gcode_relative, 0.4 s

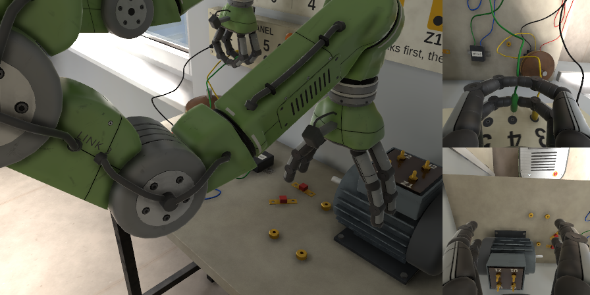R 375 -264 207, 0 0 -100, 0 100 0, 126, tips 18 -74 147, 18 74 147, -18 74 147, -18 -74 147. L 615 181 233, 0 16 -99, 0 99 16, 0, tips 19 6 130, 18 -4 130, -18 -14 129, -18 9 129. Base. Camera -78 -494 577, 59 62 -52, 71 -70 -3

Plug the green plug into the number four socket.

T2 G91 G1 X2.6 Y0.2 Z0.1 A0.0 B0.0 C-0.3 S0.0
